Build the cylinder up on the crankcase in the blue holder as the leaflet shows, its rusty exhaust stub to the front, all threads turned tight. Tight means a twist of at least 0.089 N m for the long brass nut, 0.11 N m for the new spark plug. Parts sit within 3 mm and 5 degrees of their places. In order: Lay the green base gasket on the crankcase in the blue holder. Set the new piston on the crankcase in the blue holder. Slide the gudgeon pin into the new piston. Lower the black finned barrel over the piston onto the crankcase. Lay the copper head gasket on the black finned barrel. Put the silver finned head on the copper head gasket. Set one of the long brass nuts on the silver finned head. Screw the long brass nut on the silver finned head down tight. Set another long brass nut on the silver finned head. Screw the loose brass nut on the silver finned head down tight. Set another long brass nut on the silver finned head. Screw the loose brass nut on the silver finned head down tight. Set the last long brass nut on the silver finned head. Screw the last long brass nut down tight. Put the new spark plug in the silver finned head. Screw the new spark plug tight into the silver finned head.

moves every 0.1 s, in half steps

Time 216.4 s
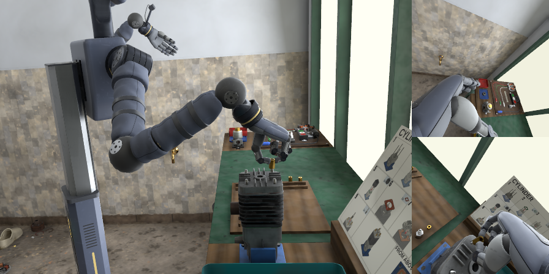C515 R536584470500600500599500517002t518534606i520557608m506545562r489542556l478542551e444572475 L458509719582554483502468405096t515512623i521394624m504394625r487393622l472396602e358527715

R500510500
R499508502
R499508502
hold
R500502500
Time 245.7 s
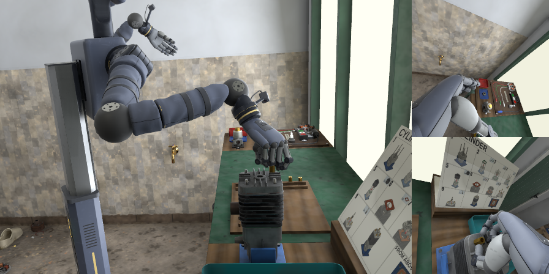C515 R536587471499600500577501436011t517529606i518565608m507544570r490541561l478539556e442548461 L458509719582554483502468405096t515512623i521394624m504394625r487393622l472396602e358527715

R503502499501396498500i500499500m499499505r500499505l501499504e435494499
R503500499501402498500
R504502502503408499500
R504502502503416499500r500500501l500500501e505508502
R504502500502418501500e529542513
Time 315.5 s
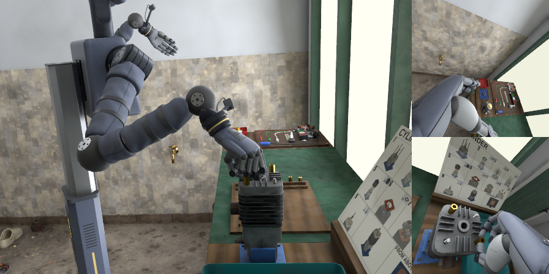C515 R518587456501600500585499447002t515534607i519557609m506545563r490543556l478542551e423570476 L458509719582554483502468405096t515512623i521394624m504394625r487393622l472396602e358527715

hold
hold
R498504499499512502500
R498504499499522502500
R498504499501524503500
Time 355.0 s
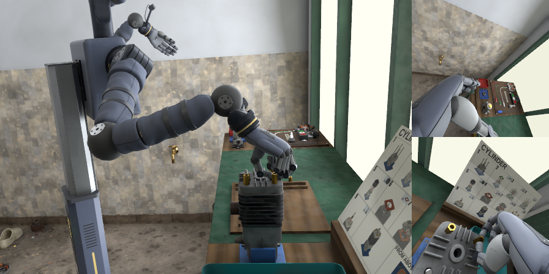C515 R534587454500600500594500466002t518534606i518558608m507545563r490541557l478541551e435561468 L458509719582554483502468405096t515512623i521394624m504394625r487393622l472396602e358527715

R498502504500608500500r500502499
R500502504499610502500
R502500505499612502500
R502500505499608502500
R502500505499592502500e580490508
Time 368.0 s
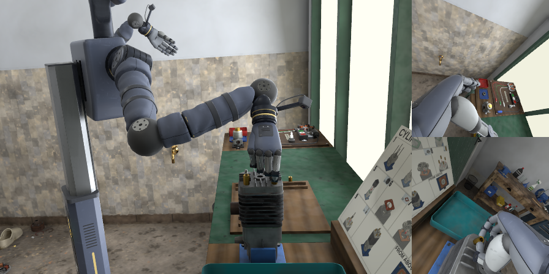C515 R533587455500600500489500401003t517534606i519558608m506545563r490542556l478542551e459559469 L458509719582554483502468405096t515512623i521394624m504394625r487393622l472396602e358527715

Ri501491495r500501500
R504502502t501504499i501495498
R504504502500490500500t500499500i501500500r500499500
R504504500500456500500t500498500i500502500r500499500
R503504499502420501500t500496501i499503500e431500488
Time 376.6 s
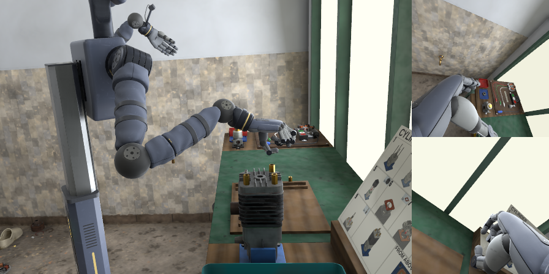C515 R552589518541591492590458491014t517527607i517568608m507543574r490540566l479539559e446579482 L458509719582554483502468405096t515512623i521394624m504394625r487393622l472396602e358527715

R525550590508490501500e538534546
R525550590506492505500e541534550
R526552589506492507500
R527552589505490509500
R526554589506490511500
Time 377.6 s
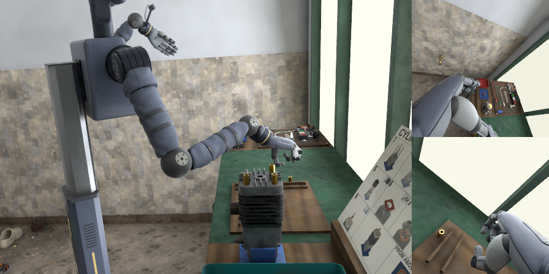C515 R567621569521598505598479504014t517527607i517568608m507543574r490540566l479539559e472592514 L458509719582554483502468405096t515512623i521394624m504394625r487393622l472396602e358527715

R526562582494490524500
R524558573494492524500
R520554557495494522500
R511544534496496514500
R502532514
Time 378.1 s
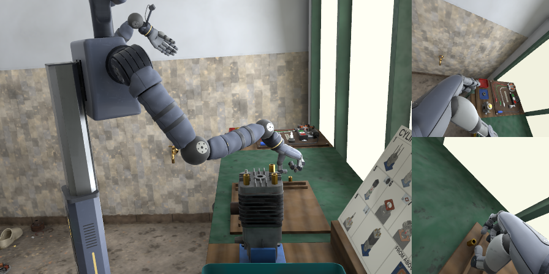C515 R572636587500600500599500512014t517527607i517568608m507543574r490540566l479539559e484589533 L458509719582554483502468405096t515512623i521394624m504394625r487393622l472396602e358527715

R499516502
hold
R501500498500500500500
hold
hold
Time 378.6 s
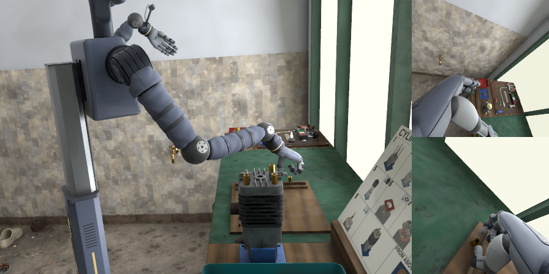C515 R572638587500600500599500512014t517527607i517568608m507543574r490540566l479539559e484589534 L458509719582554483502468405096t515512623i521394624m504394625r487393622l472396602e358527715

R500510500
R499518497
R499520497
R500516500
hold
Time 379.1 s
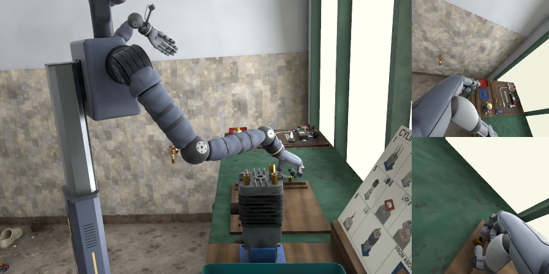C515 R572642587500600500599500512014t517527607i517568608m507543574r490540566l479539559e484589535 L458509719582554483502468405096t515512623i521394624m504394625r487393622l472396602e358527715

R500502500
hold
hold
Rt501505499i501495500
hold
Ri501495500
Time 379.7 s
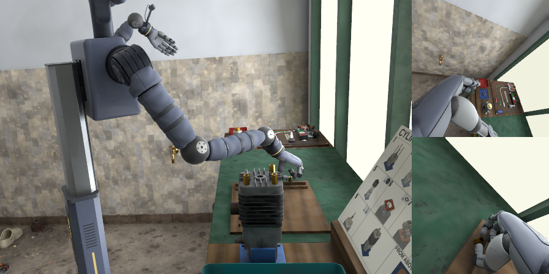C515 R572643587500600500599500512008t517531606i518564608m507543574r490540566l479539559e484590535 L458509719582554483502468405096t515512623i521394624m504394625r487393622l472396602e358527715

Ri500495500
Ri500495500
Rt500501500i501495500
Rt500503500i501495500
Rt500504500i500497500
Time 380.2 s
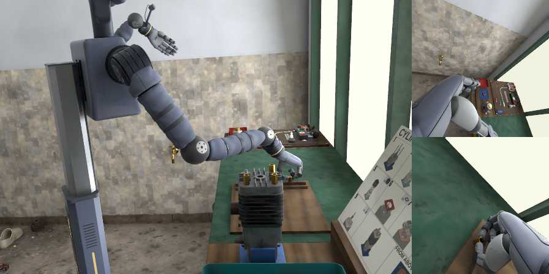C515 R572643587500600500599500512003t518533606i519557608m507543574r490540566l479539559e484590535 L458509719582554483502468405096t515512623i521394624m504394625r487393622l472396602e358527715

Rt500502499i500498498
Rt501504497i501495496m500500498r500500497l500501498
Rt501507496i502493495m500500497l501500497
Rm500500497r500500497l501500497
R500490500t500507497i501492496m500500497r500500497l501500498
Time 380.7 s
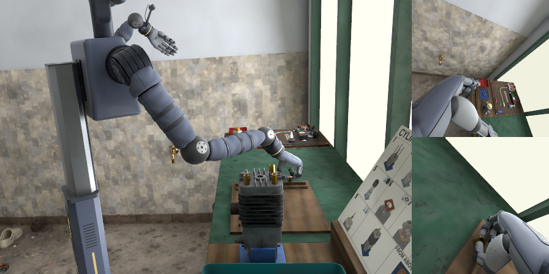C515 R572642587500600500599500512002t518534606i519558608m507543571r490540563l479539556e484590535 L458509719582554483502468405096t515512623i521394624m504394625r487393622l472396602e358527715

R500474500m500500497r500500497l500500498
R496464494501500498500m500500497r500500497l500500498
R491460485502500495500
R483460464504498486500i502491496m500500497r500500497l500501498
R471456438507494475500e452510408
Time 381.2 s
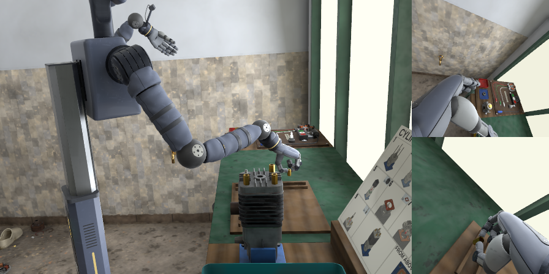C515 R570632582508600502599492513002t518534606i519557608m507543566r491540559l479540553e481591528 L458509719582554483502468405096t515512623i521394624m504394625r487393622l472396602e358527715

R459452420507490470500m500500497r499501498l500501498
R456450414504488471500
R456450414501488474500
R458450415497490477500m500501499r500501499l500501499
R459452416494490480500
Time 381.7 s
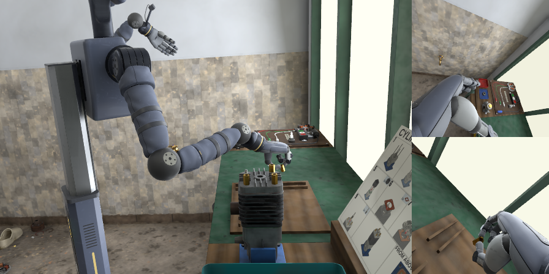C515 R559618559532594505592467523002t518534606i519557609m507544563r490541557l478541551e463588498 L458509719582554483502468405096t515512623i521394624m504394625r487393622l472396602e358527715

R460452414492488483500
R460452414491488487500i501492495m500501499r500502499
R460454414489490491500
R460454414485490493500
R459454416484490497500
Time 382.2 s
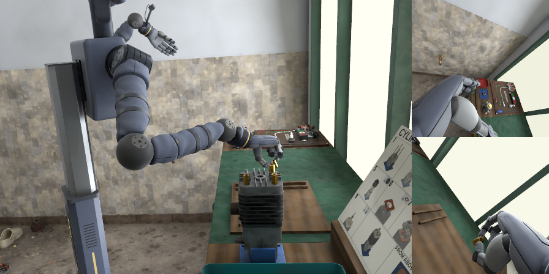C515 R548605535542591499585461536002t518534606i519557609m507545562r490543556l478541551e449570474 L458509719582554483502468405096t515512623i521394624m504394625r487393622l472396602e358527715

R459454416485490500500
R462454415486492502500
R462456415486492507500e448412459
R461456412486492511500e442426473
R463456408487494514500e435454488 Le504506500
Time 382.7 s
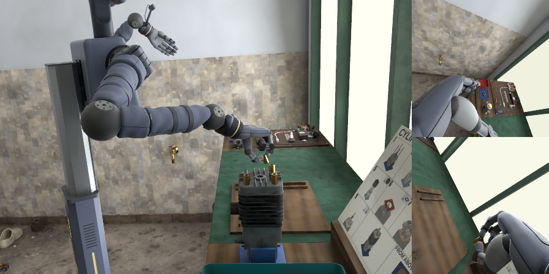C515 R537593511537592491583472548002t518534606i519557609m507545562r490543556l478541551e435546461 L458509719582554483502468405096t515512623i521394624m504394625r487393622l472396602e358527715

R464456409490496517500e435488503
R464458411493496521500e445506510
R462462410496494523500e457510511
R463466408501492527500e475518511
R463468406506492529500e501530512
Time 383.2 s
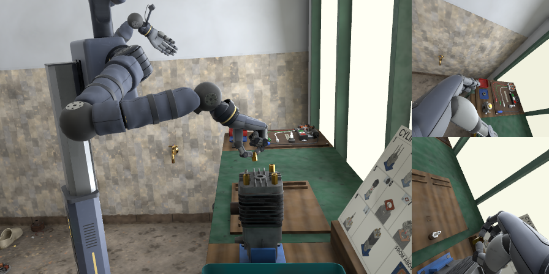C515 R526582486518598489584491553002t518534606i519557609m507545562r490543556l478541551e422546463 L457509719582554483502468405096t515512623i521394624m504394625r487393622l472396602e358527715

R466476414511490529500e517538510
R472488430514490526500e531538510
R483500450512494521500e530530507
R491512472508498512500e522522505
R494512489504498506500e511516505
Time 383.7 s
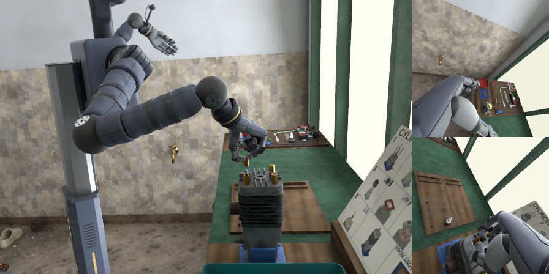C515 R520581472501600500582499558002t518534606i519557609m507545562r490543556l478541551e427555465 L458509719582554483502468405096t515512623i521394624m504394625r487393622l472396602e358527715

R497506497501500503500
hold
hold
hold
R504508502e505508504
R504514502e507518508
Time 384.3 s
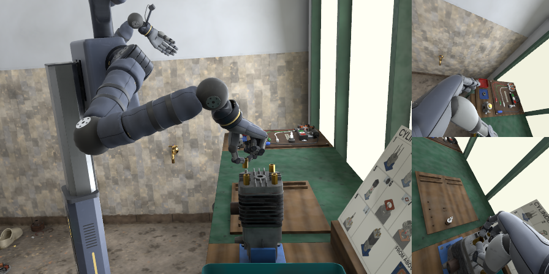C515 R520582472500600500582500558002t518534606i519557609m507545562r490543556l478541551e428556466 L458509719582554483502468405096t515512623i521394624m504394625r487393622l472396602e358527715

R502514501e507520510
R500510500e505518509
R500508500e504512506
R498508499
R498506499
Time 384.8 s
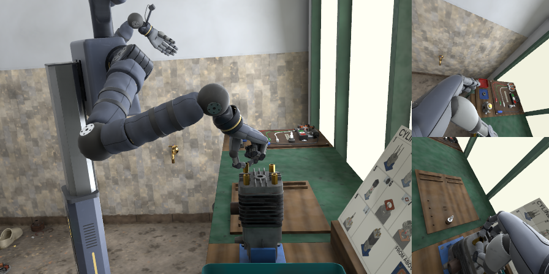C515 R520585472500600500582500558003t518534606i519557608m507545562r490543556l478541551e428560468 L458509719582554483502468405096t515512623i521394624m504394625r487393622l472396602e358527715

R500502500t502507496
hold
hold
R498502499499544502500t501509496i501491495
R498502499499586502500
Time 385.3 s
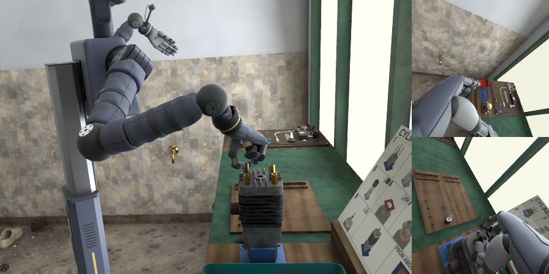C515 R520585472500600500588500547003t519534606i519557608m507545562r490543556l478541551e426561469 L458509719582554483502468405096t515512623i521394624m504394625r487393622l472396602e358527715

R497502501500604500500
R497502501500606500500e480530524
R497502501500606500500
R499502502500606500500
R498502504498606499500
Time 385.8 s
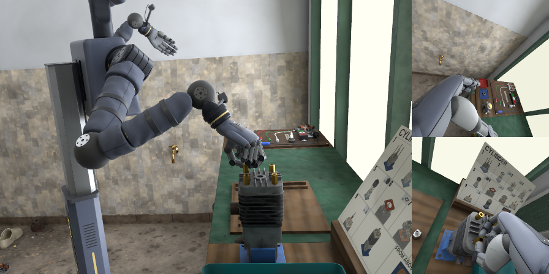C515 R519585472500600501589501454003t518534606i519557608m507545562r490543556l478541551e424568474 L457509719582554483502468405096t515512623i521394624m504394625r487393622l472396602e358527715

R498502504498602499500
R501502503500580500500
R501502503500558500500
R501502503499548502500
R501500503499546502500e540474479
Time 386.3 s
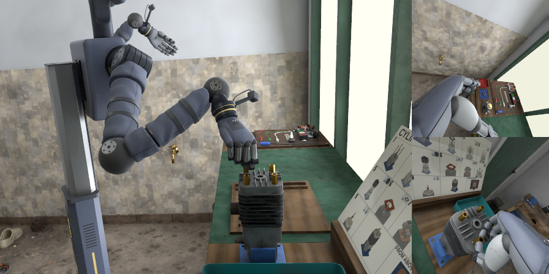C515 R519586472501600500539500408003t518534606i519557608m507545562r490543556l478541551e439573476 L457509719582554483502468405096t515512623i521394624m504394625r487393622l472396602e358527715

R502500501500548500500e531400433
R502500501500552500500e538346412
R501502503502556501500e555344433
R503502503502558501500e563372463 Le501504503
R504502502499540502500e547422484
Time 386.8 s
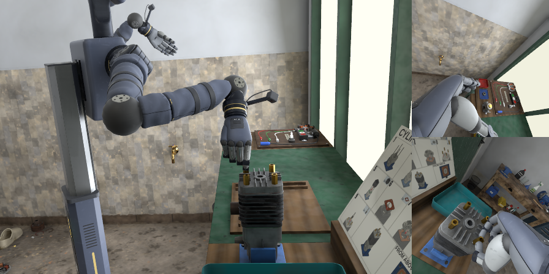C515 R518586472501600500491500400003t519534606i519557608m507545562r490543556l478541551e450540460 L457509719582554483502468405096t515512623i521394624m504394625r487393622l472396602e358527715

R504502502499518502500
hold
hold
R504502502502498501500t500506497i501494497
R504502502502488501500t500501499i500498499
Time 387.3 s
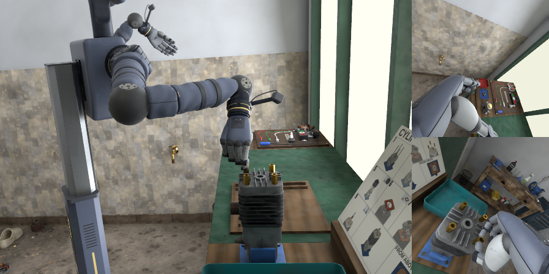C515 R518586472500600500483500401003t518534606i519557608m507545562r490543556l478541551e453537459 L457509719582554483502468405096t515512623i521394624m504394625r487393622l472396602e358527715

R504502500501450498500t500499500i500501500e451532502
R503502499501410498500t500497501i500502500e407564511
R501500498500394500500t500495501i500503500e390584525
R501500498500392500500t500495500i500504500e393562528
R501500498501392498500t500498500m500500501
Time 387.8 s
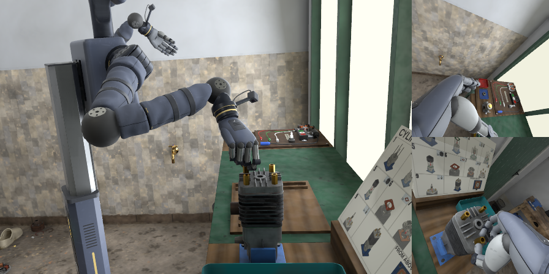C515 R519586472499600501555501416009t518529607i518562608m507545562r490543556l478541551e431551463 L457509719582554483502468405096t515512623i521394624m504394625r487393622l472396602e358527715

R503500499499390497500i500503500m500499505r500499502l501498503
R503500499499394497500m500499506r500498506l500498505
R503498497501402498500i499501499m500500506r500499504l500499504
R503498497501408498500m500500506r500499506l500500502e483484499
R503498497501412498500t499501500m500499505r500499505l501500502e507526508
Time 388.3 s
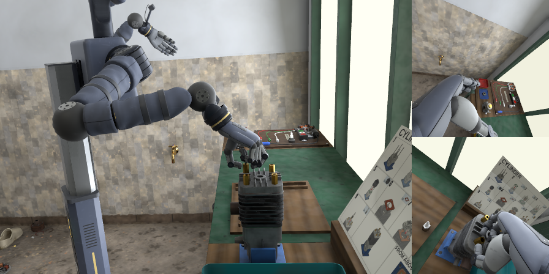C515 R520586472499600500600501496011t518529607i518565608m507544570r490541561l478540555e417546464 L457509719582554483502468405096t515512623i521394624m504394625r487393622l472396602e358527715

R503500499501414498500m500499504r500498503e532562517
R504500502501408498500r500500502l500500502e562576519
R504500502500398500500r500500501l500500502e584560514
R504500502500392500500
R501500503500388500500
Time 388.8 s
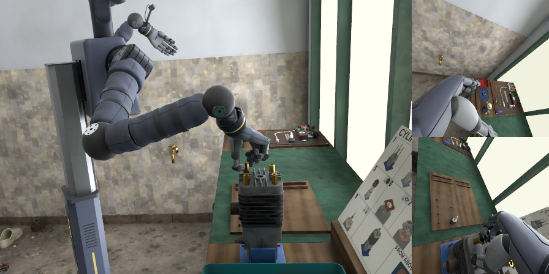C515 R520586472500600500565500576009t517530607i518565608m507543574r490540566l479539558e433559467 L458509719582554483502468405096t515512623i521394624m504394625r487393622l472396602e358527715

R501500503500388500500l500500501
R501498503500390500500e585440477
R499498502498390499500
R499500502498388499500
R499500502500390500500e576442497
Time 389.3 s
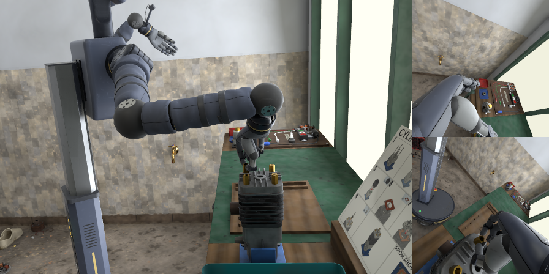C515 R520586473500600500466500594009t517530607i518565608m507543574r490540566l478539559e456545462 L458509719582554483502468405096t515512623i521394624m504394625r487393622l472396602e358527715

R499500502499394502500e565426497
R497500503499426502500
R497500503502470501500
Re503492499
hold
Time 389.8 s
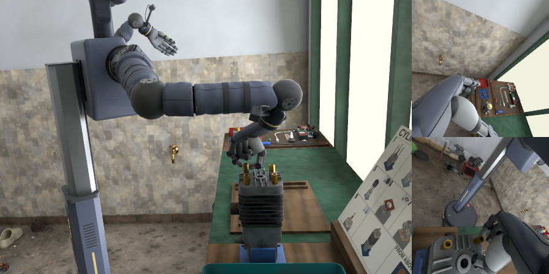C515 R520586474500600500423499564009t517530607i518565608m507543574r490540566l478539559e465534462 L458509719582554483502468405096t515512623i521394624m504394625r487393622l472396602e358527715

R501500498
Rt500502499i500498500
Rt500505499i501495500
Rt500504500
Rt500503500i500495500
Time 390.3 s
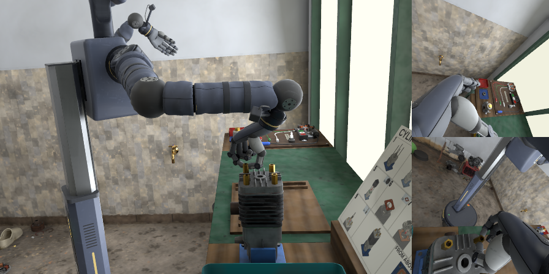C515 R520586473500600500423499564004t517533606i518561608m507543574r490540566l478539559e465534462 L458509719582554483502468405096t515512623i521394624m504394625r487393622l472396602e358527715

Ri500495500
Rt500497500i500499500
Rt501501498i501497497m500500499r500500499l501500499
Rt501506497i501494496m500500497r500500497l501500497
R500500500500502500500t501508496i502492495
R501500498498536499500m500500497r500500497l501500497
R503500497498582499500t501507497i502491496m500500497r500500497l500500498
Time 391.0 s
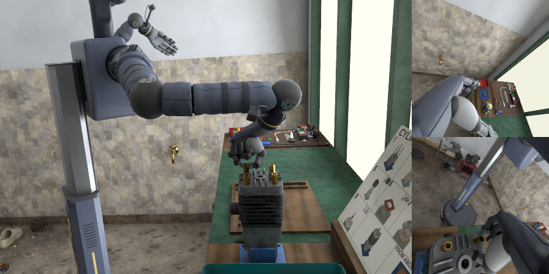C515 R520586473500600500431500572001t518535605i519559607m507543571r490540563l479539556e463536461 L458509719582554483502468405096t515512623i521394624m504394625r487393622l472396602e358527715

R502500496500606500500m500500497l500500498e434544494
R502500496501610498500t500507497m500500497r500500497l500500498
R500500496500612500500m500500497l500501498
R499502497500612500500m500500497r500501497l500501498e411568517
R499502497500610500500e418582531
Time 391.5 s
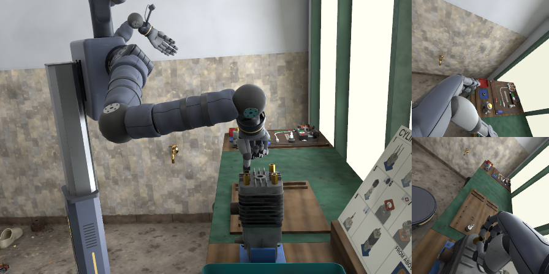C515 R520586473500600500526500597001t518534606i520558608m507543566r490540559l479540553e443550462 L458509719582554483502468405096t515512623i521394624m504394625r487393622l472396602e358527715

R499502497500610500500t501508496m500501497l500501498e424578538
R498502499500612500500r499501499
R498502499500612500500
R497502501500612500500
R497502501497610501500m500501499r500501499e463530529
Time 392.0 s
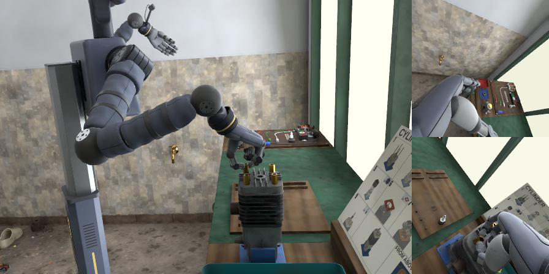C515 R520586472500600501597500526002t518534606i520558608m507544563r490542557l478541551e424564471 L457509719582554483502468405096t515512623i521394624m504394625r487393622l472396602e358527715

R497502503499610502500
R498502504499610502500
R498502504499608502500
R500502504499604502500e556516502
R500500504497592501500
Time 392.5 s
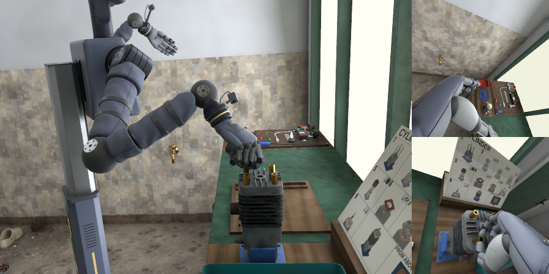C515 R519586472501600501573500432002t517534606i520558608m507545562r490542556l478541551e428572476 L457509719582554483502468405096t515512623i521394624m504394625r487393622l472396602e358527715

R503500503497576501500e564504494
R503500503499566502500
R503500503501560503500e555456466
R504500502500558504500e545380420
R502500501498554504500e548342414
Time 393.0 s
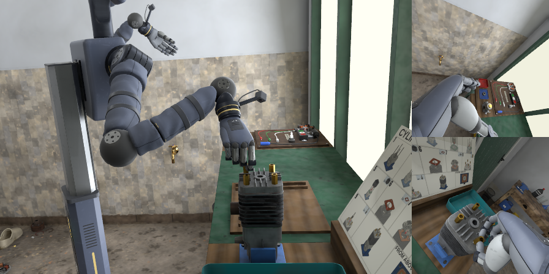C515 R519586472501600501519500402002t517534606i520558608m507545562r490542556l478541551e442561468 L457509719582554483502468405096t515512623i521394624m504394625r487393622l472396602e358527715

R502500501498554504500e558354441
R504500502501552503500e561384466 Le503504499
R504500502501536503500e544428485
Rt503508496r500501499
hold
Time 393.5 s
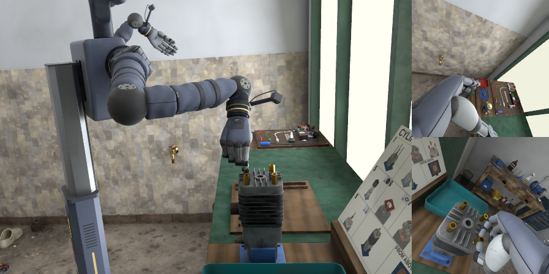C515 R518586473501600500483500401002t517534606i520558608m507545562r490542556l478541551e452537459 L457509719582554483502468405096t515512623i521394624m504394625r487393622l472396602e358527715

hold
Rt501505498i500494497
R504500500499488502500t500501500i500499500
R504500500499450502500t499499500i500501500e457530502
R503502497501410503500t500497500i501503500e413568513
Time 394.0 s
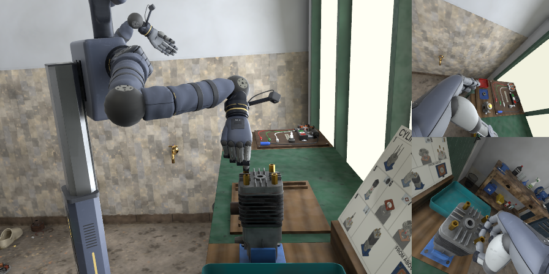C515 R519586473501600500498500400004t517534606i519559609m507545562r490543556l478541551e448539459 L458509719582554483502468405096t515512623i521394624m504394625r487393622l472396602e358527715

R501502498499396502500t500496501i500503499e393576522
R499500497498396499500t500496500i500504499e395560527
R499500497498394499500
R501502498499392502500t500500499i499502500m500499504r500498503l500499502
R503502499499394502500m500499506r500497504l500498505
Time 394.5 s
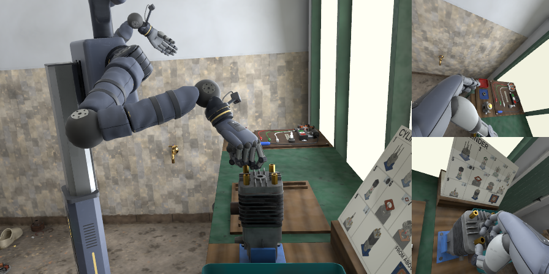C515 R519586472499600500582501443010t517529606i519564607m507545563r490542556l478541551e422550464 L457509719582554483502468405096t515512623i521394624m504394625r487393622l472396602e358527715

R503500499500402500500t500500501m500500506r500500505l500499504
R501500498501408498500t500500501m500500506r500499503e480482500
R501500498501412498500i499500500m500500505r500500502l501500502e505524509
R503500499503414499500m499499504r500500502e533558515
R504502502502406501500m499499503r500500502e561572517
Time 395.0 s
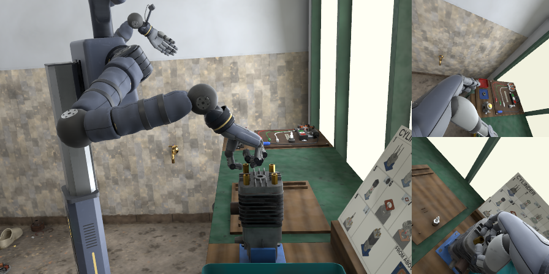C515 R520586472500600500598500517010t517530607i518564608m507544572r490541562l478540556e420552466 L457509719582554483502468405096t515512623i521394624m504394625r487393622l472396602e358527715

R504502502500398500500r500500502l500500502e584562514
R503500503500392500500m500500501r500500502
R503500503498388499500r500500502l500500502
R501498503498388499500r500500502
R499498502500390500500e587442478
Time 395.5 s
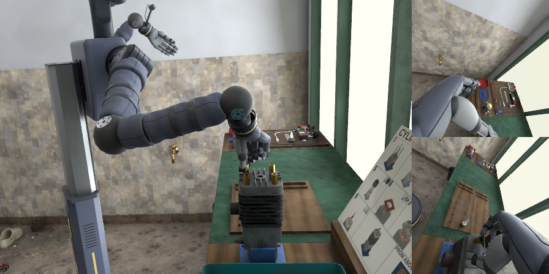C515 R520586473500600500530500595009t517530607i518564608m506543574r490541565l478540559e442554464 L458509719582554483502468405096t515512623i521394624m504394625r487393622l472396602e358527715

R499500502499390502500
R498500504500388500500
R498500504500388500500e574442496
R499500502500392500500r500499500e565428497
R497500501500424500500e543442498
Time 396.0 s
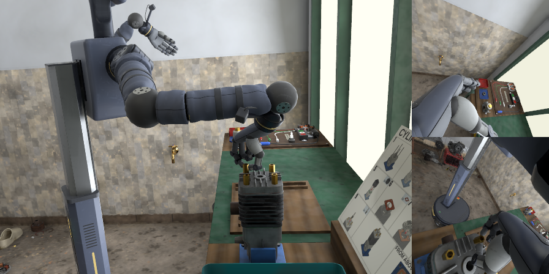C515 R520586473500600500433500574009t517530607i518564608m506543574r490541566l478540559e463538462 L458509719582554483502468405096t515512623i521394624m504394625r487393622l472396602e358527715

R497500501500468500500
hold
R500500500500500500500
Rt500502500i500499500
Rt500505500i500495500
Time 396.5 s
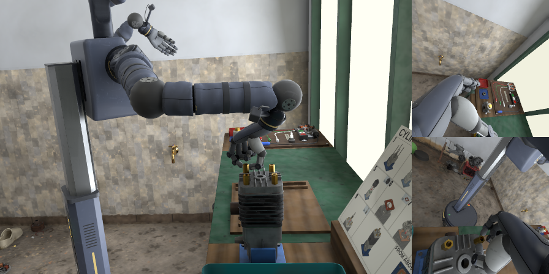C515 R520586473500600500423500564009t517530607i518564608m506543574r490540566l478540559e465534462 L458509719582554483502468405096t515512623i521394624m504394625r487393622l472396602e358527715

hold
Ri500495500
Rt500502500i500495500
Rt500498499i500499499
Rt501501497i501496497m500500499r500501499l500500499
Rt501506496i501493496m500500497r500500497l500500497
Rt501508496i502492495l501500497
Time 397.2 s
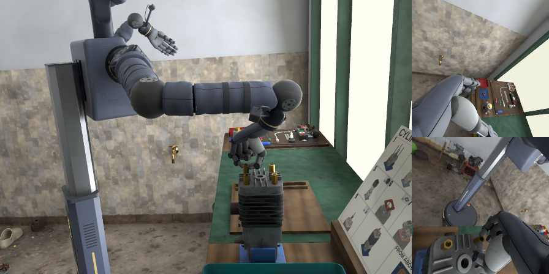C515 R520586474500600500423500564002t518534605i518559607m506543573r490540564l478540558e465534462 L458509719582554483502468405096t515512623i521394624m504394625r487393622l472396602e358527715

R501498498500532500500i502491496m500500497r500500497
R502498496500578500500t501508497m500500497r500500497l501501498
R502500496501604498500m500500497r500500497l500501498e434546494
R500500496500612500500i501490495m500500497r500500497l500500498
R500500496500612500500i501491495m500500497r500500497l500500498
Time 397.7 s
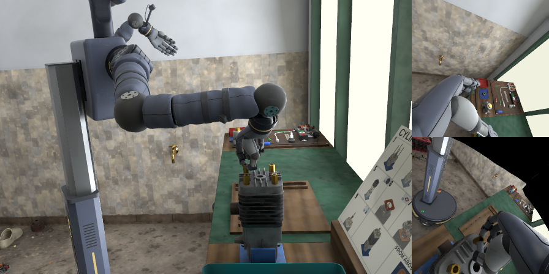C515 R520586473500600500482500598001t518535606i519558608m506543568r490540560l479540554e453543461 L458509719582554483502468405096t515512623i521394624m504394625r487393622l472396602e358527715

R500500496498612499500e411568517
R499500497498610499500m500500497r500501498l500501498e416580530
R499500497500610500500e423578540
R498500499500612500500
R498500499498612499500m500501498r499501499l500501499
